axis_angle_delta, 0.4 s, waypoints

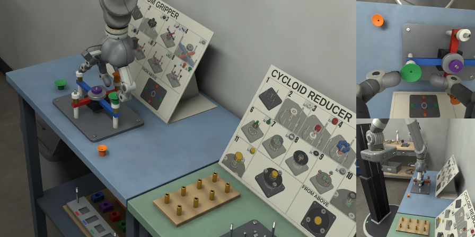R 467 62 130, -4 6 -100, -35 93 7, 46, tips 0 -36 158, 30 123 158, 0 33 160, -30 124 157. Camera 224 -1316 962, 25 80 -55, 96 -27 5

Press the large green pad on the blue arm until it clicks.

position: -0.9 2.4 -1.0; rotation: -0.73 -0.69 -0.01 1.0; gripper: 4.6; thumb: 0.0 0.0 0.0; index: 0.0 0.2 -0.1; middle: 0.0 0.1 0.0; ring: 0.0 0.0 0.0
